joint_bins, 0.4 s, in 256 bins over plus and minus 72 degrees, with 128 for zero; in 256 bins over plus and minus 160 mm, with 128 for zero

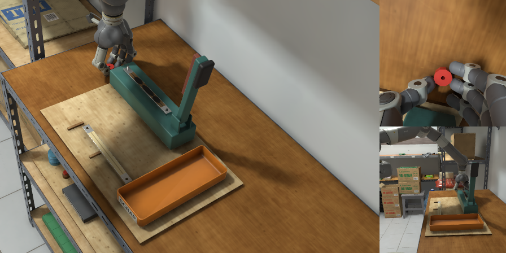R joints -9 68 -24 71 17 54 -21, 722 -63 24, 0 0 -100, 96 -29 0, 23, tips 0 -24 176, 30 19 178, 0 22 178, -30 18 177. Torso joints 871. Base. Camera -392 -663 1086, 67 19 -72, 38 -92 11

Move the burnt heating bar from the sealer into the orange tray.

125 121 123 132 128 134 140 67 128 123 128 128 136 128 128 133 128 128 135 129 128 128 128 128
